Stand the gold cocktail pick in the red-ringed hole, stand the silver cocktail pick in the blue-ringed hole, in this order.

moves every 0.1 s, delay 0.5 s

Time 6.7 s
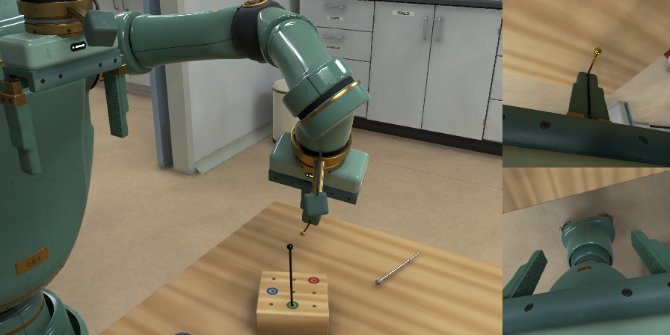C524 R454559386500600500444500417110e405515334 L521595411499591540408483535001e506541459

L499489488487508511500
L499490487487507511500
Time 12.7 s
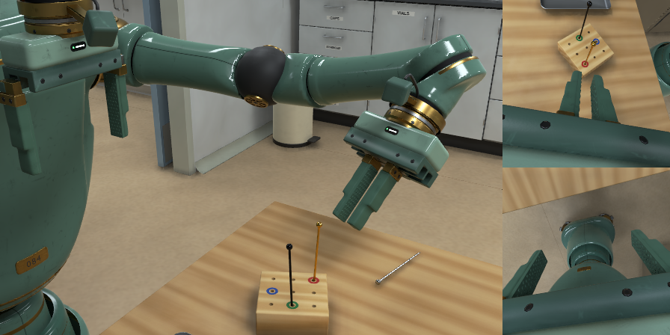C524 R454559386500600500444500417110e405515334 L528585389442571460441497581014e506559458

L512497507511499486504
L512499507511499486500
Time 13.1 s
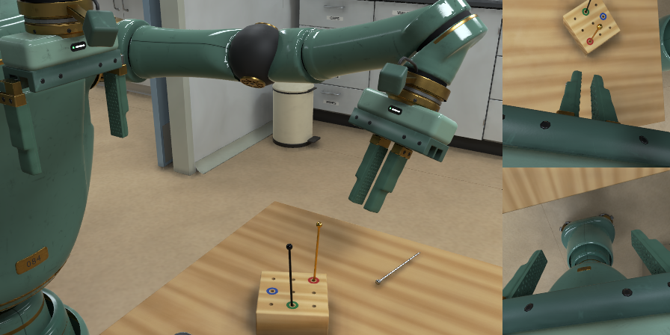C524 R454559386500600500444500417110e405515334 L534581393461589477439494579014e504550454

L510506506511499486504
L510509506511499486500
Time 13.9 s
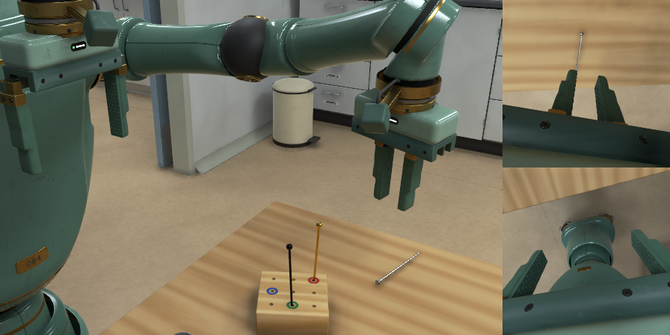C524 R454559386500600500444500417110e405515334 L544583398499600507434494575025e502546450

L501516501507499489500
L500512501505499493500
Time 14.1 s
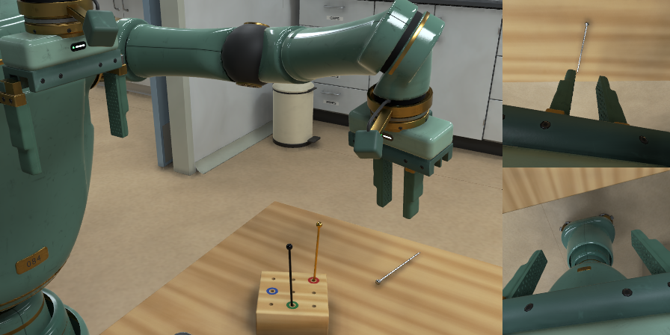C524 R454559386500600500444500417110e405515334 L546587400513598518432496574032e502549450

L499508500503500496500
L499504500502500497500
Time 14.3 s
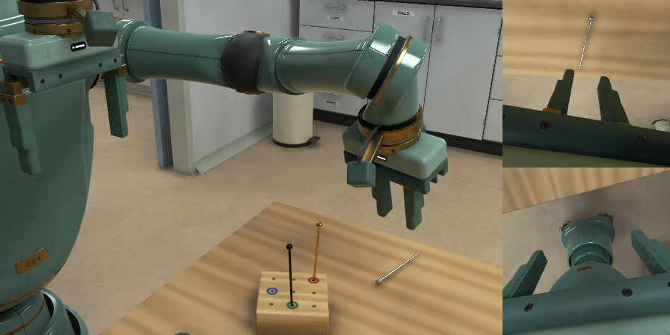C524 R454559386500600500444500417110e405515334 L548591400523594526431497573032e502551450

hold
hold
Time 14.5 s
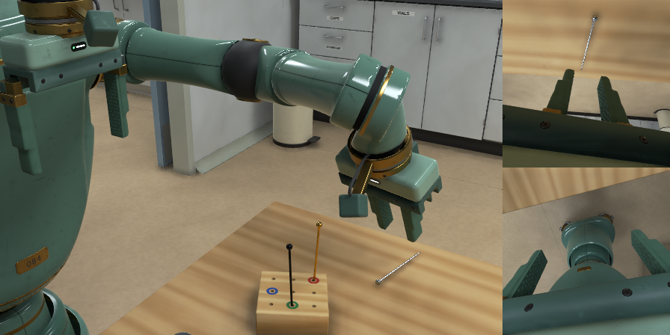C524 R454559386500600500444500417110e405515334 L548595401532589532431499572032e502554449

L500499501
hold
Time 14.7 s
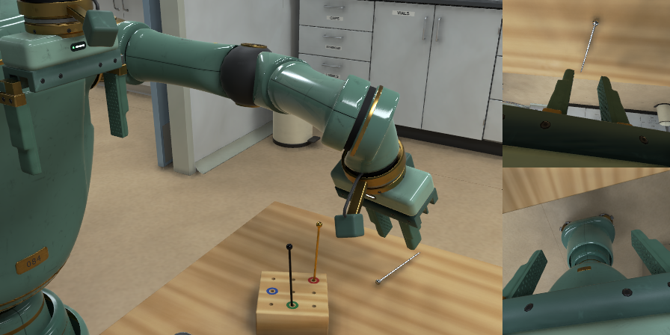C524 R454559386500600500444500417110e405515334 L549598401536587535431499572032e501556448

hold
L500505500500500500495
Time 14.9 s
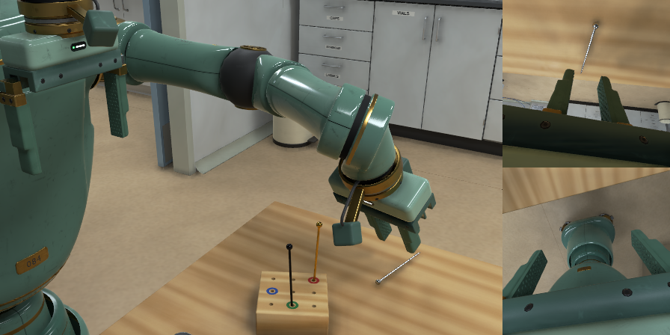C524 R454559386500600500444500417110e405515334 L548598401537586536431500572032e501556448

L501510500500500500489
L502514500
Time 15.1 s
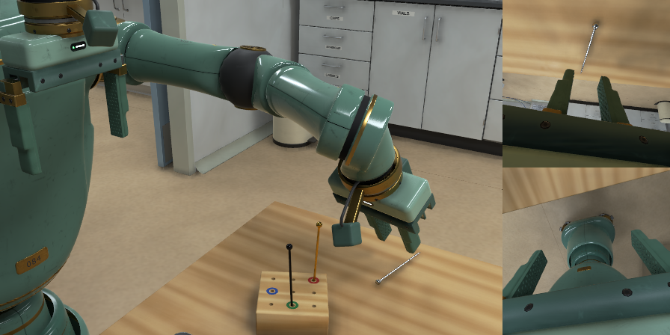C524 R454559386500600500444500417110e405515334 L548598401537585536431500572032e501556448

L502515500499499500495
L501514500
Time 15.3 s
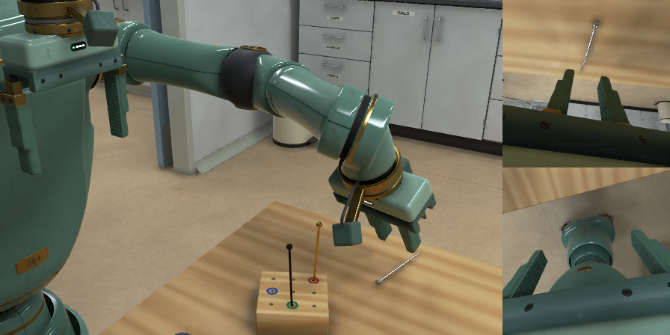C524 R454559386500600500444500417110e405515334 L549598401537586536431500572032e501556448

L500511501
L500507501
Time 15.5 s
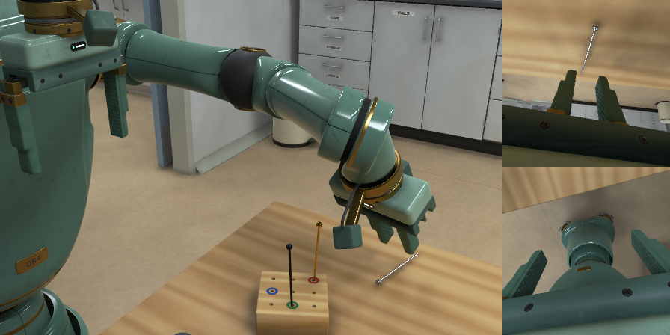C524 R454559386500600500444500417110e405515334 L549600401537586536431500572021e501557448

L500503500
hold
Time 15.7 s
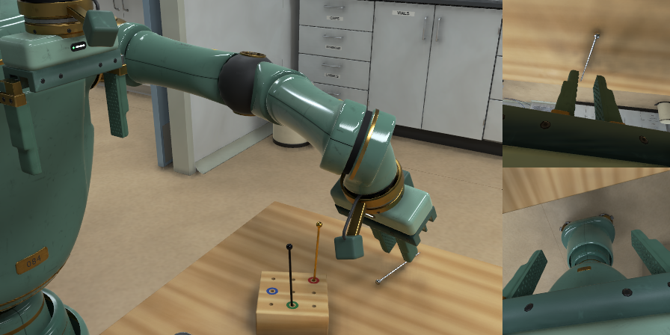C524 R454559386500600500444500417110e405515334 L549603401537586536430500572016e500559448

hold
L500502500500500500484
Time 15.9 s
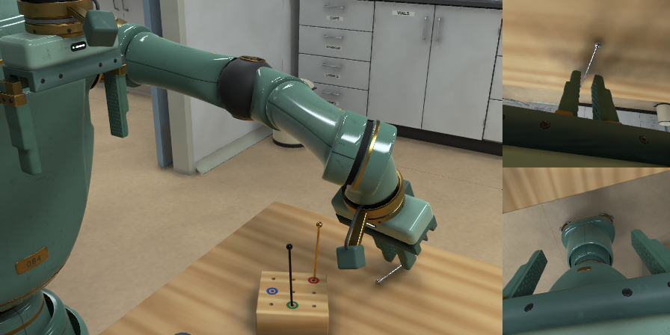C524 R454559386500600500444500417110e405515334 L550606401537586536430500571016e500560447

hold
hold
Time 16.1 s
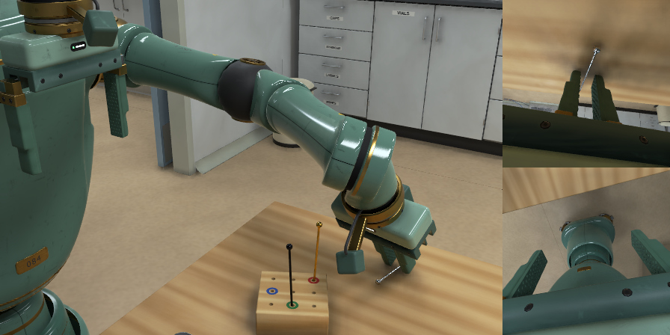C524 R454559386500600500444500417110e405515334 L550607401537586536430500571016e500561447

hold
L500501501
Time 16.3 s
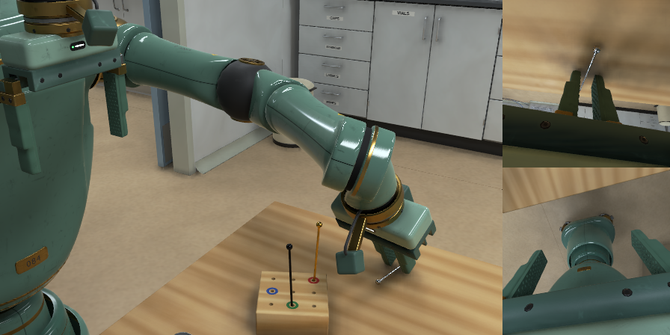C524 R453559386500600500444500417110e405515334 L550607401537586536430500571016e500561447

L500498501
L500494501
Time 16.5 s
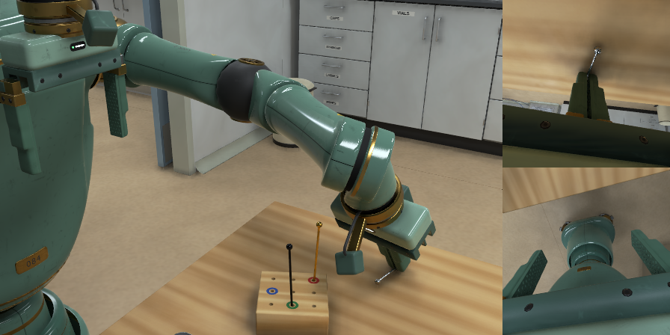C524 R453559386500600500444500417110e405515334 L549607401537586536430500571001e500561447

L500487500
L499484500
L499485500
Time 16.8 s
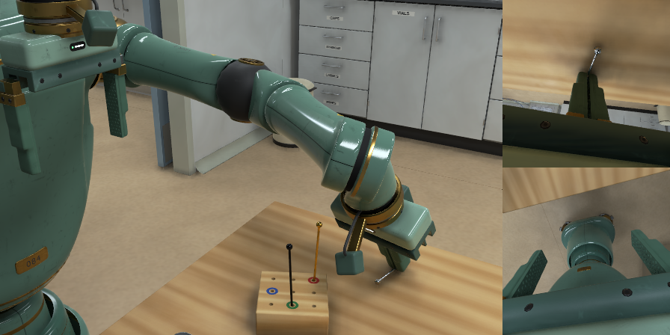C524 R453559386500600500444500417110e405515334 L549607401537586536430500571001e500561447

L500488501
L500493501
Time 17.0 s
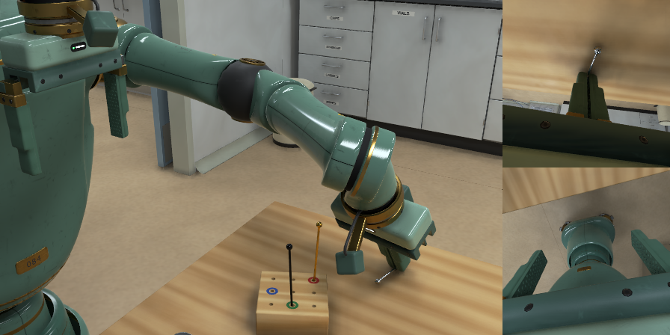C524 R454559386500600500444500417110e405515334 L550607401537586536430500571001e500561447

hold
L499499500
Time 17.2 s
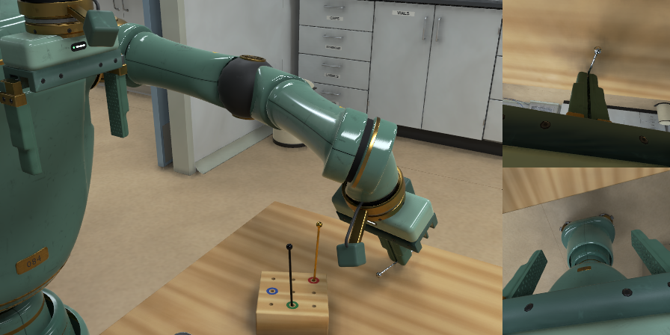C524 R454559386500600500444500417110e405515334 L550604401537586536430500571001e500560447

hold
hold
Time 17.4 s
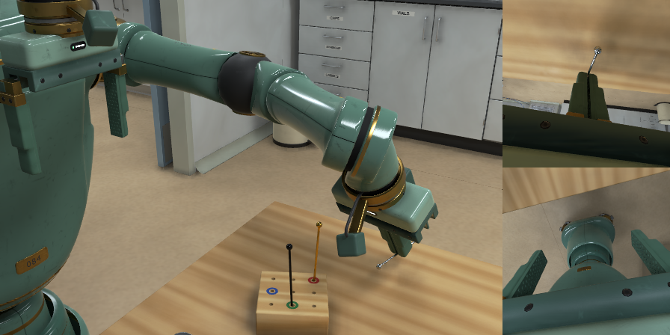C524 R454559386500600500444500417110e405515334 L550601401537586536430500571001e500558447

hold
L498491500496498498500
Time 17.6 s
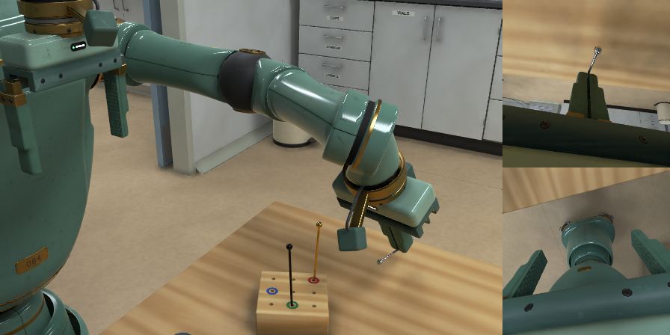C524 R454559386500600500444500417110e405515334 L550600401537586536430500571001e500557447

L495481499492495496500
L492474498489493495500
L490471497486492494500
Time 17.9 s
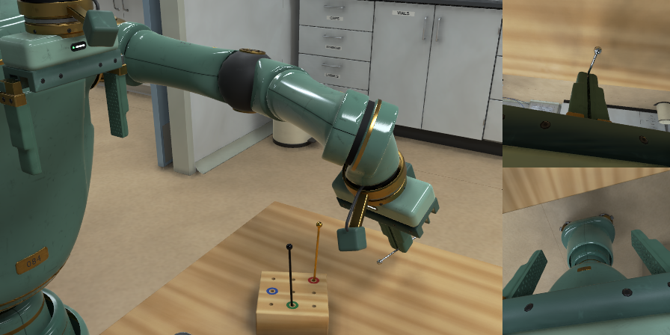C524 R454559386500600500444500417110e405515334 L550600401537586536430500571001e500557447

L488471496485491494500
L487472496485491495500
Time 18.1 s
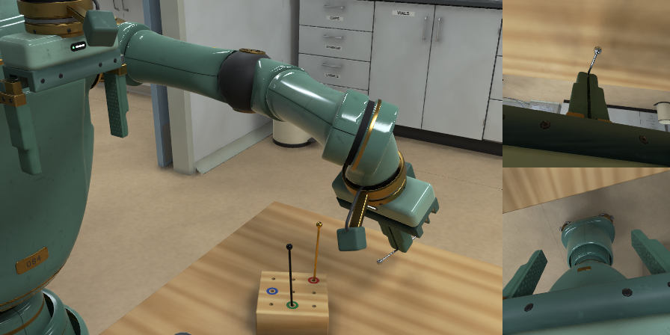C524 R454559386500600500444500417110e405515334 L549600401537586536430501571001e500557447

L486474495484491495500
L485476494484491496500
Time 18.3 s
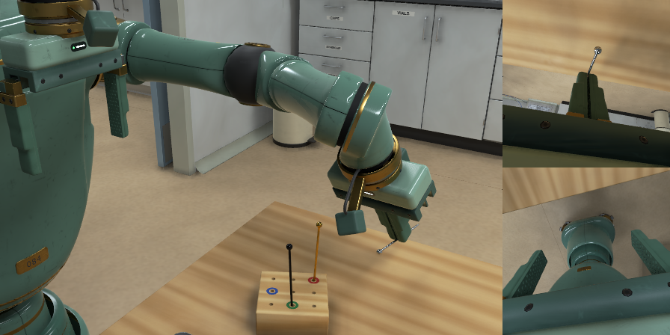C524 R454559386500600500444500417110e405515334 L548595400539587531427509568001e502556450

L483479493484491497500
L482481492484491497500
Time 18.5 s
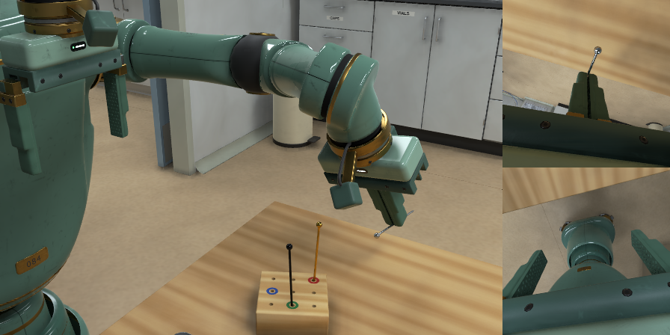C524 R454559386500600500444500417110e405515334 L547590399541588526424517563001e505553455

L482482492484491497500
L482484492484492498500
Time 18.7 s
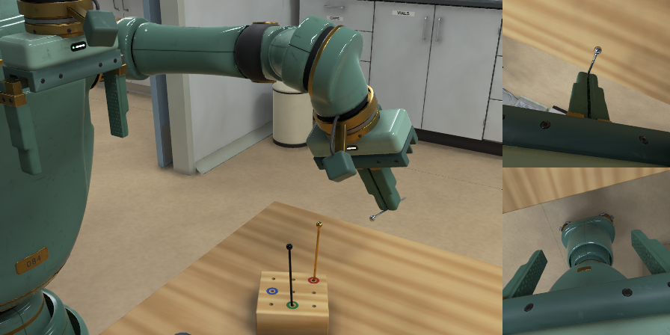C524 R454559386500600500444500417110e405515334 L544584398543588518421527556001e506549458

L482487492483492499500
L481489491483492499500
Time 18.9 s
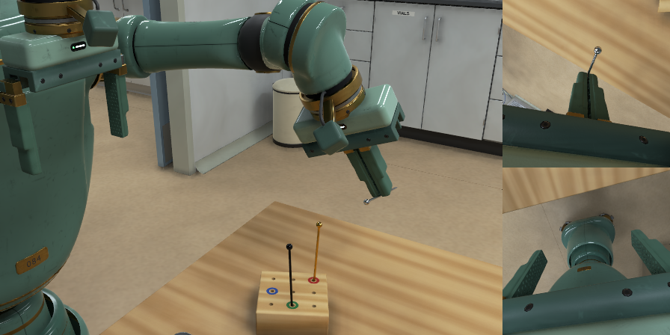C524 R454559386500600500444500417110e405515334 L541578397546588510419536546001e508547462

L481491491484492500500
L481493491484492501500
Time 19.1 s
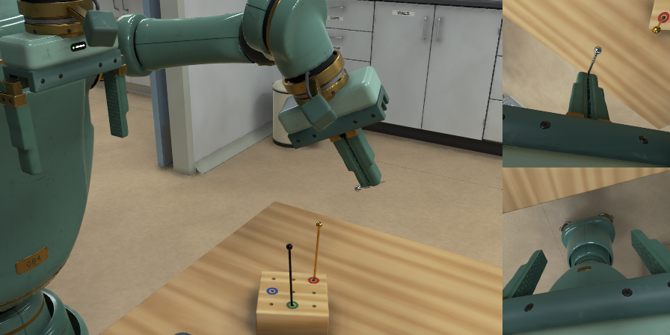C524 R454559386500600500444500417110e405515334 L536573395548588501417545533001e508544464

L481496491483492501500
L481498491483492501500
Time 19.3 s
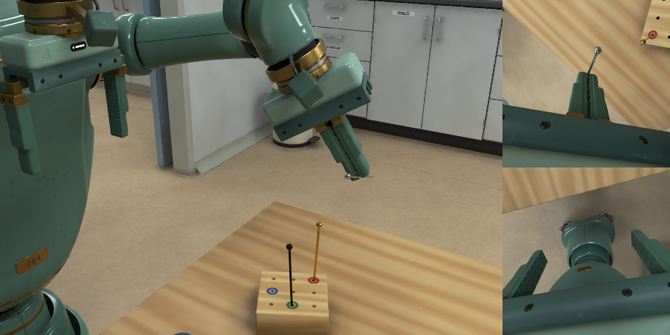C524 R454559386500600500444500417110e405515334 L532570393550586493416550521001e509542466

L482500492483493502500
L482502492483493503500
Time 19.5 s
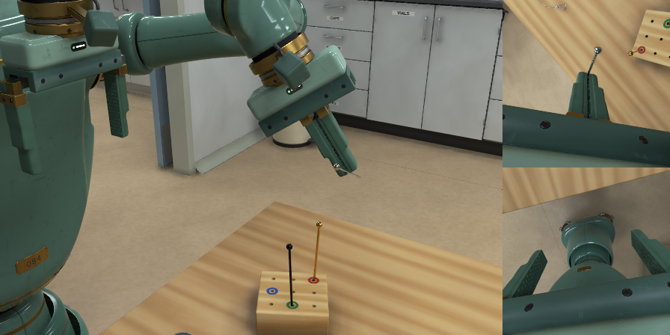C524 R454559386500600500444500417110e405515334 L528568391552584485416553509001e509542468

L483504492483494503500
L484505492483494504500
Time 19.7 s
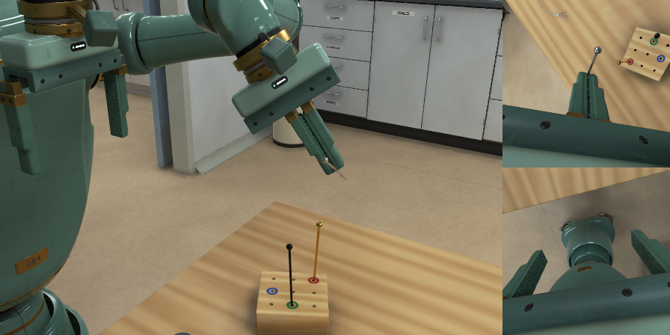C524 R454559386500600500444500417110e405515334 L524566389552582478415553497001e510541469

L485508493483494505500
L487510494483494504500
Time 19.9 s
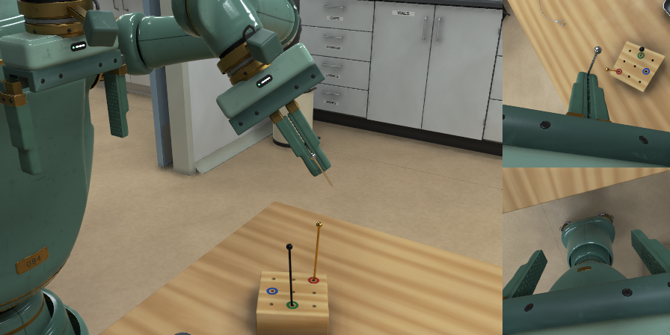C524 R454559386500600500444500417110e405515334 L520566387553579471415551485001e510542470

L488513494484495505500
L488515494484495506500
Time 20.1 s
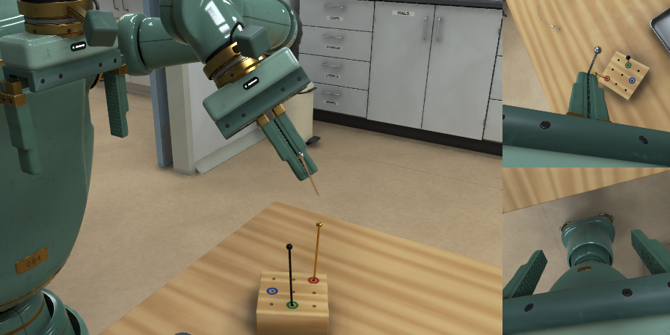C524 R454559386500600500444500417110e405515334 L517567385553577465415548477001e511544471

L490517495483495506500
L492518496483496506500
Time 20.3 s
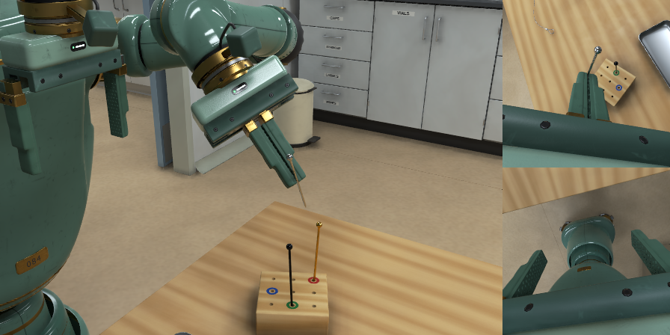C524 R454559386500600500444500417110e405515334 L514568383553574458415542467001e511546472

L494518498485497506500
L496516499488497505500
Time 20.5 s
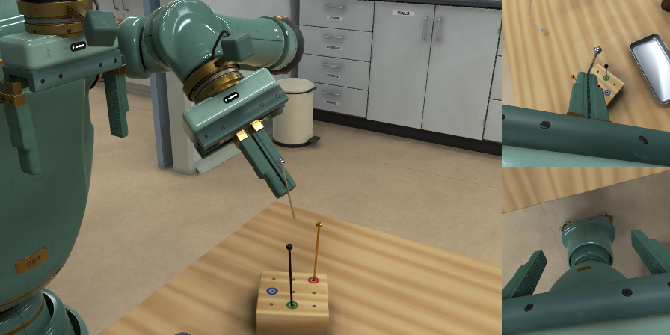C524 R454559386500600500444500417110e405515334 L510571382553568449416532456001e512550473

L498512499491498504500
L498509499494499503500
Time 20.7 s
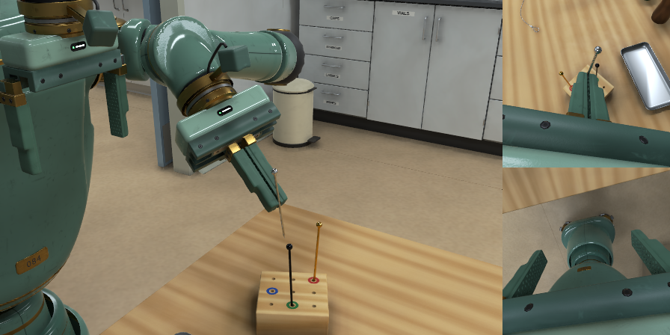C524 R454559386500600500444500417110e405515334 L508575380552564443417522449001e512555474

L499506500
L500504501499500500500
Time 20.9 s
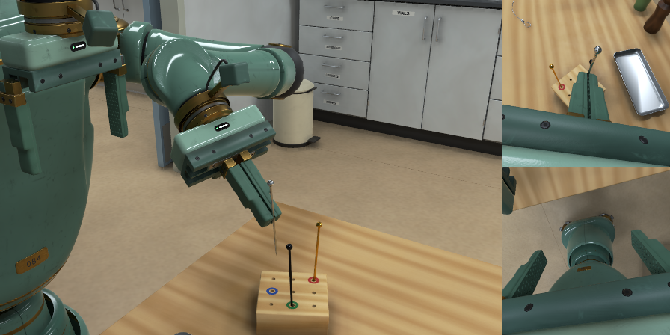C524 R454559386500600500444500417110e405515334 L507579379551559437418512444001e512561476

L500502501
hold
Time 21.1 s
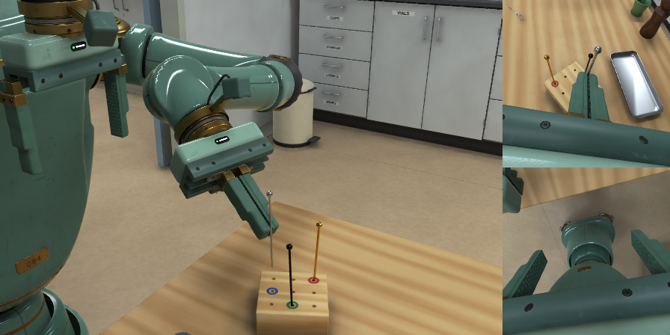C524 R454559386500600500444500417110e405515334 L506582379550555434419504442001e512567478

hold
hold
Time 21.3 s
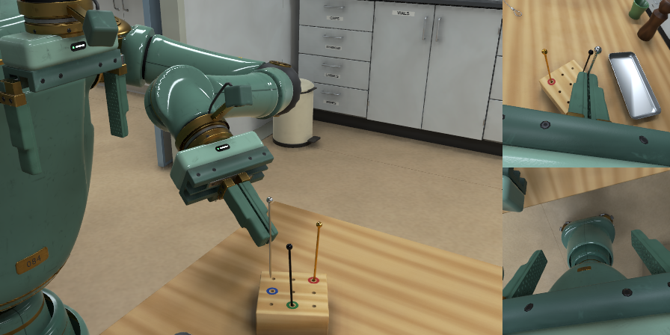C524 R454559386500600500444500417110e405515334 L506584379550554432419500441001e511570479

L501501499
L501504498
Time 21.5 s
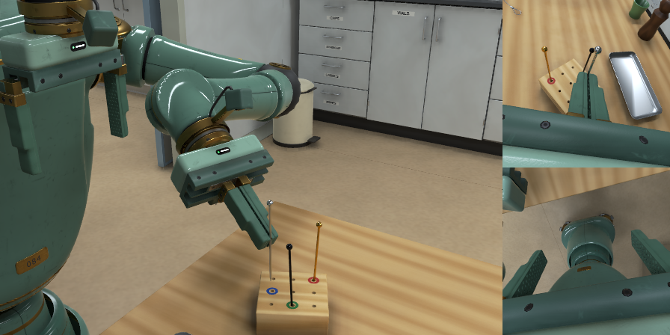C524 R454559386500600500444500417110e405515334 L506585379550553432419500441001e511571480

L500505499
L500505500
L499505500
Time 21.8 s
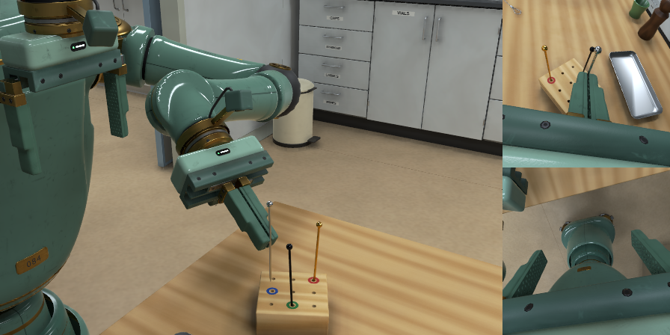C524 R454559386500600500444500417110e405515334 L506585379550553432419500441001e511571480

L499505500
L499506500
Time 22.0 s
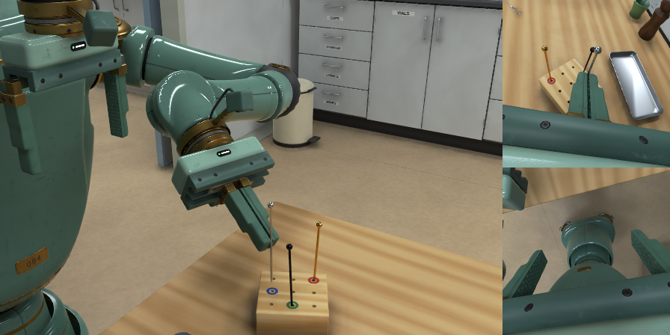C524 R454559386500600500444500417110e405515334 L506586379550553432419500441001e511571480

L500508501
L500509501
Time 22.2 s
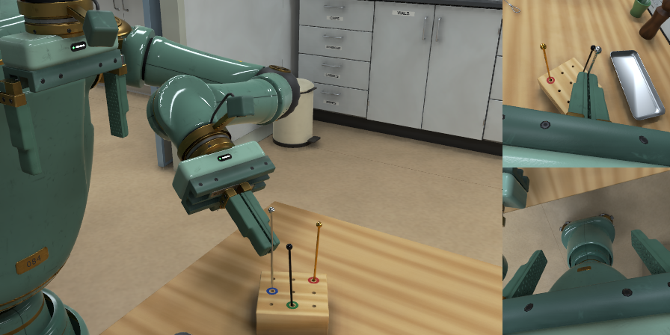C524 R454559386500600500444500417110e405515334 L507587378550553432419500441001e511572480

L499509501
L499507500
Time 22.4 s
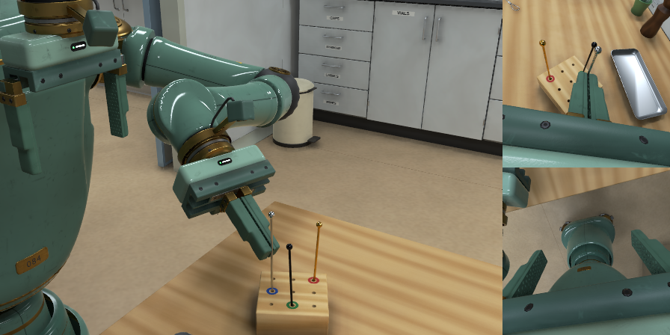C524 R454559386500600500444500417110e405515334 L506588378550553432419500441001e511573480

L500505500
hold
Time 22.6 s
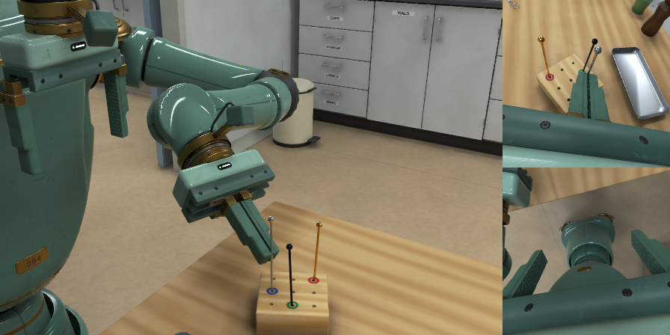C524 R454559386500600500444500417110e405515334 L506590378550553432419500441001e510574480

hold
hold
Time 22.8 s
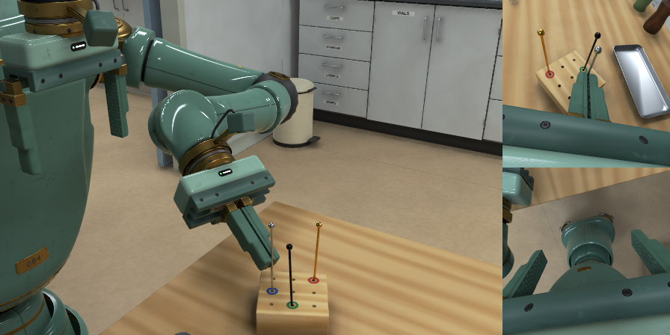C524 R454559386500600500444500417110e405515334 L507592378550553432419500441001e510575480

L499500500500500500513
hold
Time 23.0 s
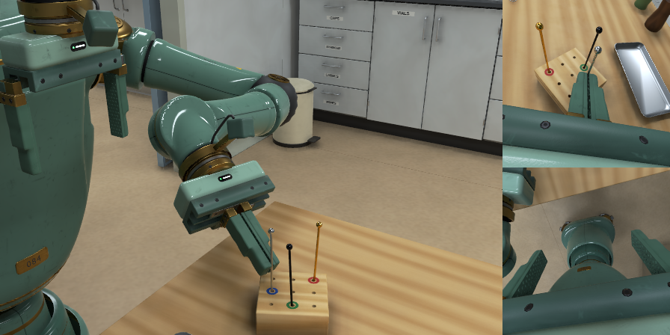C524 R454559386500600500444500417110e405515334 L506593378550553432419500441001e510576481

hold
hold
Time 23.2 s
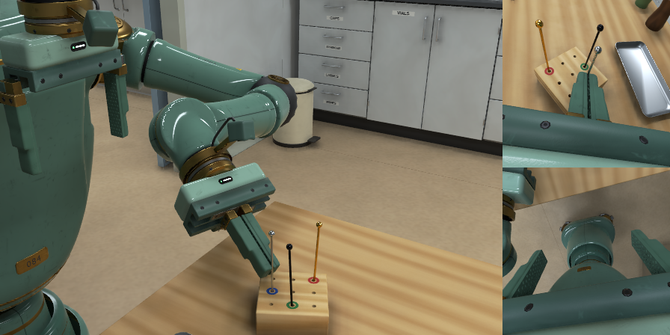C524 R454559386500600500444500417110e405515334 L507594378550553432419500441001e510577481

L498497503
L495492506
